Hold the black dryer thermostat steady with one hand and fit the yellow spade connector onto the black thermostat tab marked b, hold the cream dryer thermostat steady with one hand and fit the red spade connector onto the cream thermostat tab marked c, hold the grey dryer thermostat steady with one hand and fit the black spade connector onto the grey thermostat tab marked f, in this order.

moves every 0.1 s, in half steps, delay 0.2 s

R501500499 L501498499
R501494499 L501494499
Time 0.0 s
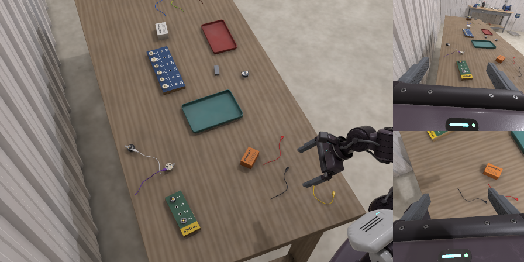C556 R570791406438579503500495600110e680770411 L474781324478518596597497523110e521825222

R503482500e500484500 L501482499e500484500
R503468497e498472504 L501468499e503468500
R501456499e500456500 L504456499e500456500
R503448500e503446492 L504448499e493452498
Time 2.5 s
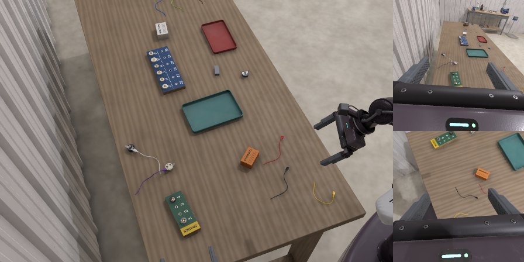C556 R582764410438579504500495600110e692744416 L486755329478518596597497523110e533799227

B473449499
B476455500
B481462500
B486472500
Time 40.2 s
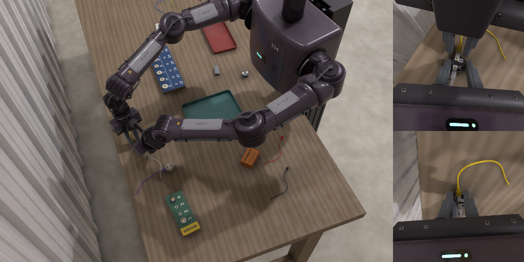C556 R425842468518596478578500563016e469756533 L430844464459582539569500572028e531765428

hold
R504500507
R501500513501502501500
R496498517501502504500
R492498518501500504500
R492498518500500503500
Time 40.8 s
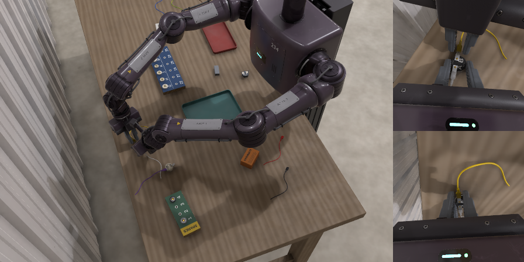C556 R424842469517596479578500562015e468756533 L430844464459582539569500572028e531765428

R497500514500500503500
R500500511
hold
hold
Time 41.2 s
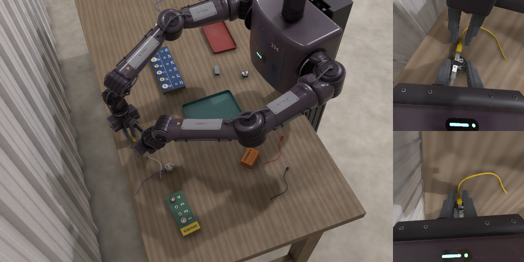C556 R422843472515597479578502562015e467756536 L430844464459582539569500572028e531765428

hold
R507498502500500500485
R507498499
hold
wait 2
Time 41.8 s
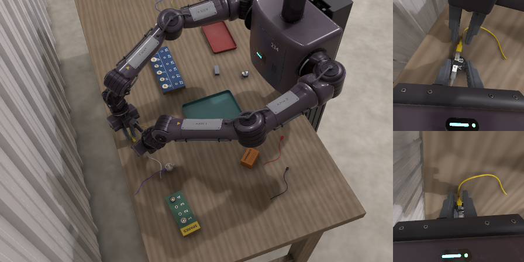C556 R421843473515597479578502562015e467756536 L430844464459582539569500572028e531765428

hold
hold
hold
R508500500500502500500 L503500503
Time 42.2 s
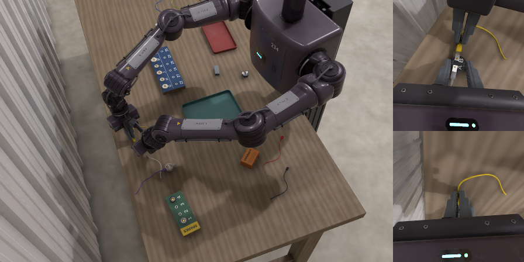C556 R421843472515597479578502562003e467756536 L430844464459582539569500572028e531765428

R511498498500504500500 L503502506
R514498495499504499500 L501502507
R515500492 L501504510501502501500
R516500491497498497500 L500504511
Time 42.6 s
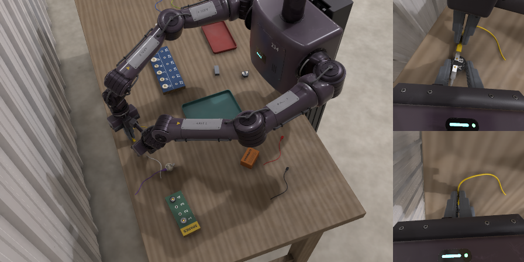C556 R422843472514597479579502561003e467756537 L430844464459583539569501572028e531765428

hold
hold
R518500487496494496500 L499504514
R521500484496492496500 L498504515503502503500
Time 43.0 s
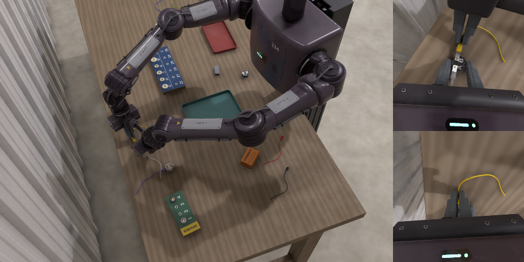C556 R422842472514597479580502560003e467756537 L430844464459583539569501572028e531765428

R523500481499494499500 L496502517
R525500480500496500500
R526500479496496496500 L496502520
R526502479493496493500
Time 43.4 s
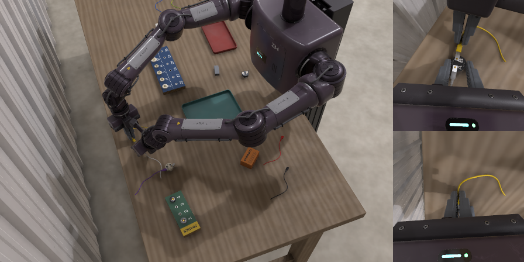C556 R422842472514597480579502562003e468756536 L430844464459582539569501572028e531765428

R526502479492496491500
R526502481489496491500
R526502481489496491500
hold
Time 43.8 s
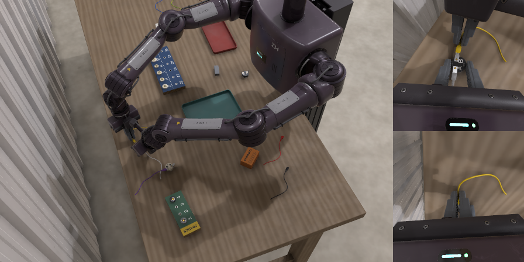C556 R422842471514597480579502562003e468756535 L430844464459583538569501573028e531765428

hold
R526502481497496497500
hold
hold
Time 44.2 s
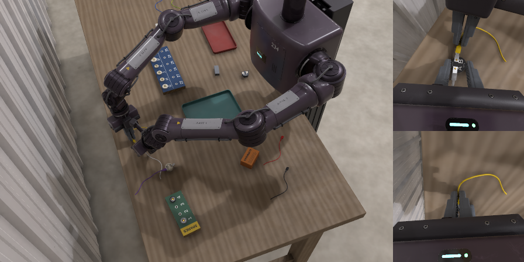C556 R422843471516596477579502562003e467756536 L430844464459583538569501573028e531765428

R525502483
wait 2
R525502483495490494500
R525502480496482496500
R525500480499482499500 L493502522
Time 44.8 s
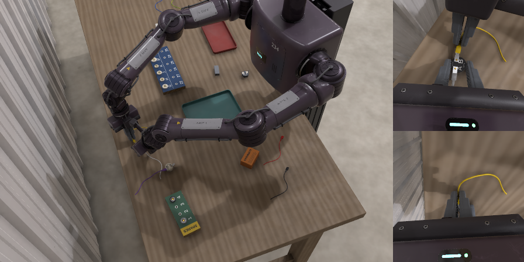C556 R422842471515596478578502562003e467756536 L430844464459583538569501573028e531765428

R525500480500486500500
R526502481500492500500
R528502483499500499500
R525504486495502494500
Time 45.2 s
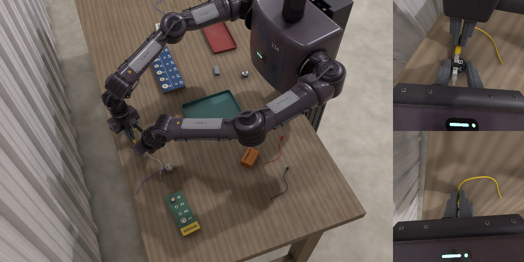C556 R422842471515597481572502569003e469756531 L430844464459583538569501573028e531765428

R511504500493502493500 L501502510
hold
hold
R511506498497498497500
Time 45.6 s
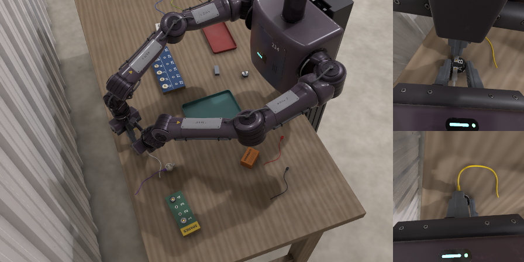C556 R424842469516596479573502568000e469756532 L429844466458582539569501572028e531766429

hold
hold
R504498502500500500500 L503498500500500500500
hold
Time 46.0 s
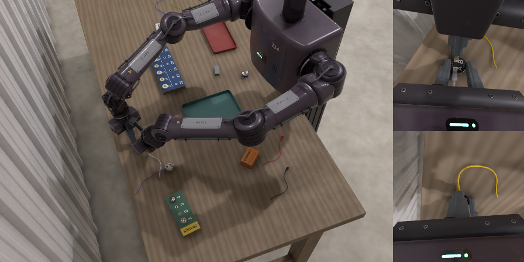C556 R424842469517596478573502569000e469756532 L429844466458582539569501572028e531766429

hold
hold
hold
hold
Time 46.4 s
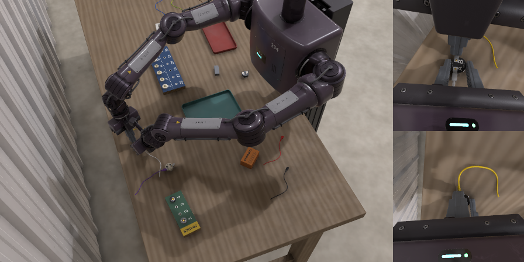C556 R423842469517596478573502569000e469756532 L429844466458582539569501572028e531766429

R506500503
L504500502501500501500
R506502503
R503502506503500500500 L506500497500500500500
R500502508504502502500 L507500493499500499500
R501502507
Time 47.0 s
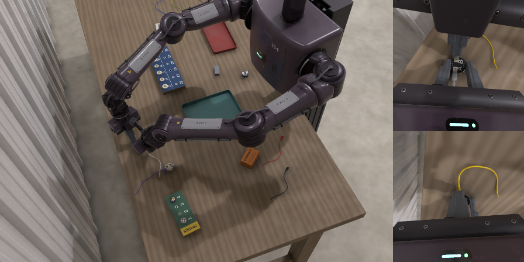C556 R424842469517596478573502569000e469756532 L429844466458582539569501572028e531766428

L506502495
hold
hold
hold
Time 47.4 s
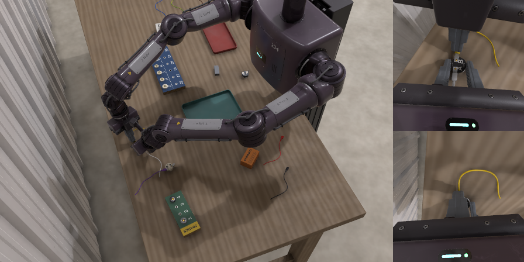C556 R423842469517596480573502568000e470756531 L429844465458582539569501572028e531766428

R506496503500500500515 L504502499499500499510
R506494503 L504502499499500499508
R506494503
hold
R502500509500498500500
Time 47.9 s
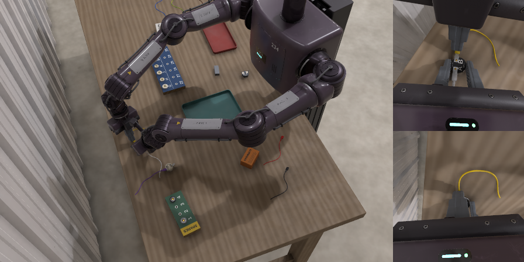C556 R422842470517596480573502568000e470756531 L429844465458582539569501572028e531766428

R498502515 L504498499500498500500
R499506514501498499500 L507498496500488500500
R502508511501496499500 L510498496501478499500
R507504505 L509498498501484499500
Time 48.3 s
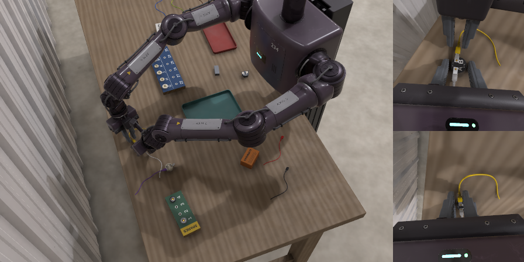C556 R422842471517596480573501569015e470756531 L429844465458582539569501572036e531766428

hold
hold
hold
L503498500
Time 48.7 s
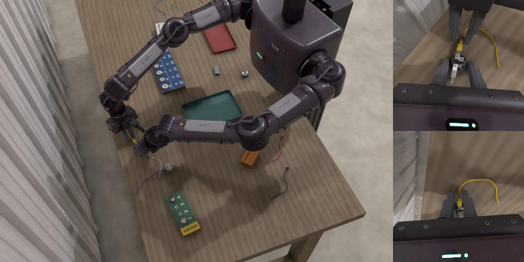C556 R421843472518596481571500570015e471758528 L430844464455582535561500579036e533766425

R507498505500500500485 L503498500500500500464
R508500503499504499500 L503498500500500503500
R510500502496506496500 L501496501
hold
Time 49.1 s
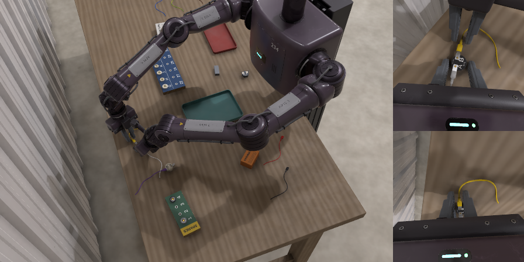C556 R421843472518596481571500570015e471758528 L430844464455582535561500579036e533766425

R508500503499502499500
R508500503
L504498502
hold
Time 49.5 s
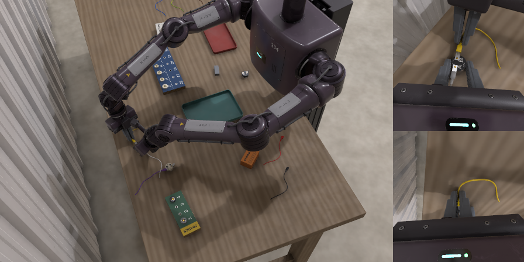C556 R421844472520596479573500568004e471758529 L430844464455582535561500579028e533767425

hold
R508498500503498503500 L501500504
R511498498504494504500 L500502506
R514500495503492503500 L500502506501502501500
R517500492499492499500 L500504508
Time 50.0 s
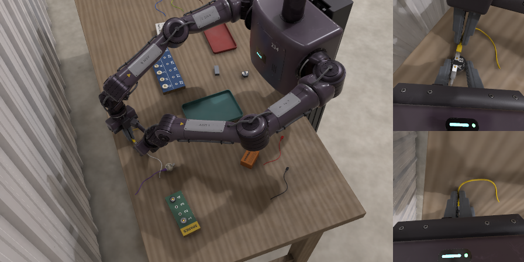C556 R421843472519596480573500569004e471758528 L430844464454582534561501579028e533767425

R519500491 L498504510
R519500491497496497500
hold
hold
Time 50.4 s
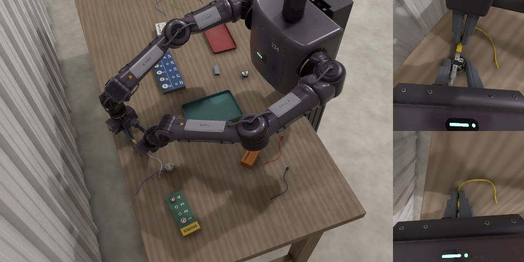C556 R421843472518597482570500571004e472758527 L430844464454582535561501579028e533767425

R522500488500496497500 L497504511
R525500486501496499500 L495504513503502503500
R526500484500496500500 L494502514
R528502483499496499500
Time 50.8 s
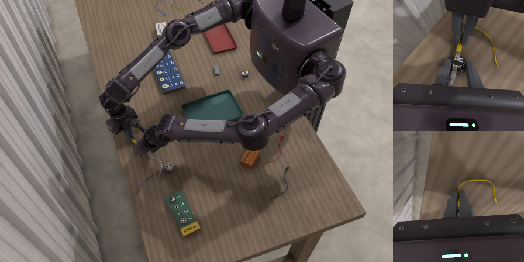C556 R421843471518597484570500572004e472758526 L430844464455582535561500579028e533767425

R529502484497496494500 L494502517
R530502483493496490500
R530504483491496490500
R529504484491496490500 L492502518
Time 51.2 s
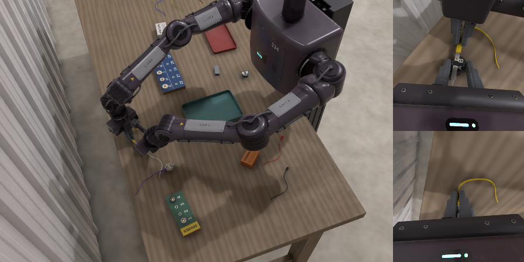C556 R421843471516598485569500572004e473757525 L430844464455582535561500579028e533767425

R530504486491498490500
hold
R530502486496498493500
R530502486499498496500
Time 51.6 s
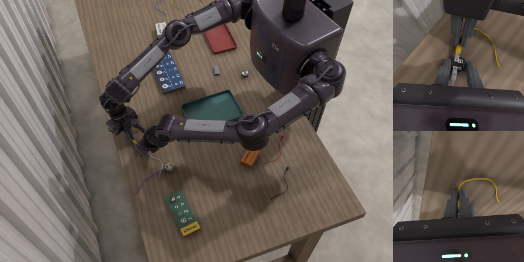C556 R421843470519596481569500572004e472758526 L430844464455582534561500579028e533767425

hold
R528502486497498494500
hold
hold
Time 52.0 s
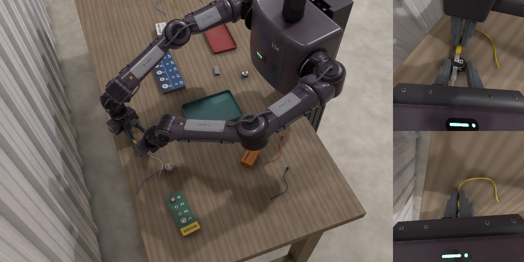C556 R422843471518597482570500571004e472758526 L430844464455582534561500579028e533767425

R528502486499494499500
R528500486501492501500
R529500484501494501500
R529502484501494499500
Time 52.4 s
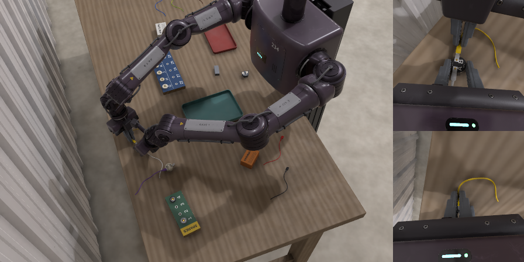C556 R422843470516597484569500572004e472758526 L430844464455582534561500579028e533767425

R529504484500496497500
R529504484500496497500
hold
R529504487496500496500
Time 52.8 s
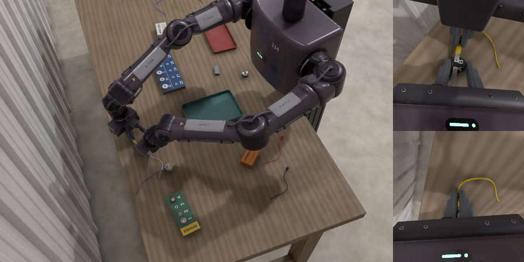C556 R422843470513598488568500573004e473757524 L430844464455582534561500579028e533767425

R529504487495500494500
R529504487495498491500
R528504486493496490500
hold
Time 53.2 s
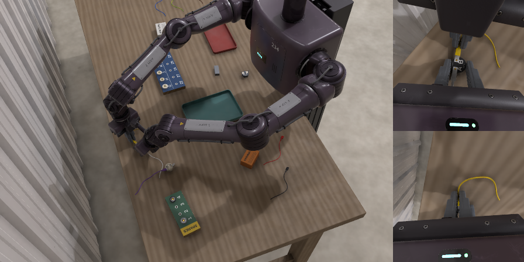C556 R422843470512598488569500572004e473756525 L430844464455582534561500579028e533767425

hold
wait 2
R522504491496498496500 L495500513503502503500
R516502496497500497500 L500500508
R511500500499500499500 L500498506501500501500
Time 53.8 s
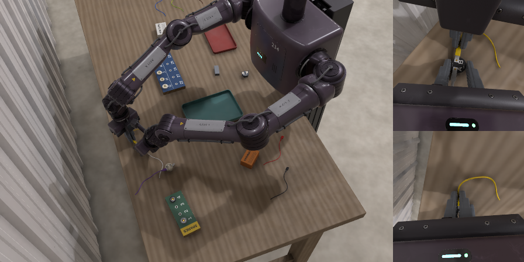C556 R422843470514598487569500573004e473757525 L430844464455582534561500579028e533767425

R508500503500500500500 L503498503500500500500
R504498507501500501500 L506500497
R501498510503502503500 L507500493499500499500
R501498510
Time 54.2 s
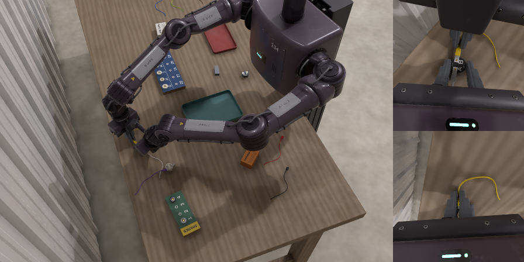C556 R422843470514598487569500573004e473757525 L430844464455582534561500579028e533766425

hold
hold
R504498507500500500500 L506500497
R507498505 L503498500500500500500
R508498503 L503498500501500501500
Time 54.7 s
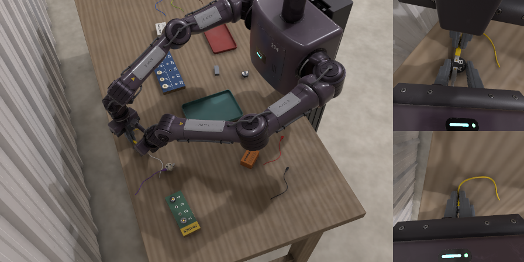C556 R422843470514598487569500573004e473756525 L430844464455583535561500579028e533766425

hold
hold
hold
hold
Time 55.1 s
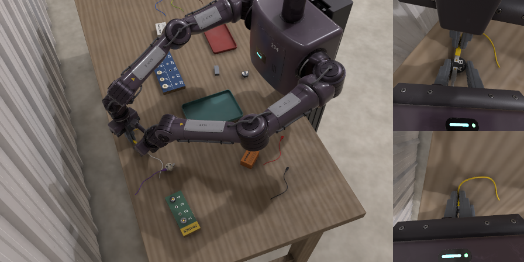C556 R422843470514598487569500573004e473756525 L430844464455582535561500579028e533766425

hold
L501498501
hold
hold
R508500503499500499520 L501498501500500500516
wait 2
R508498503
